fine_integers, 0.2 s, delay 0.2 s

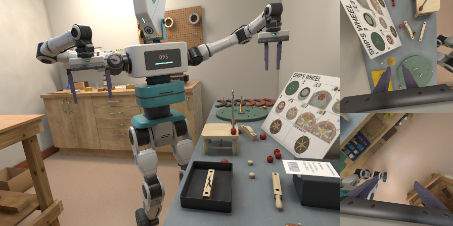R 284 -389 246, 0 0 -100, 0 -100 0, 128. L 450 440 286, 0 0 -100, -63 -77 0, 39. Base. Camera 1256 -456 392, -89 37 -25, 40 91 -9
28441,-38937,24585,31409,11,16,12800,44985,43994,28634,29574,-10538,38,3873,0,0,0

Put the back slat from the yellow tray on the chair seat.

28429,-38921,24580,31411,9,9,12800,44519,45535,28234,29578,-10533,27,3873,0,0,0
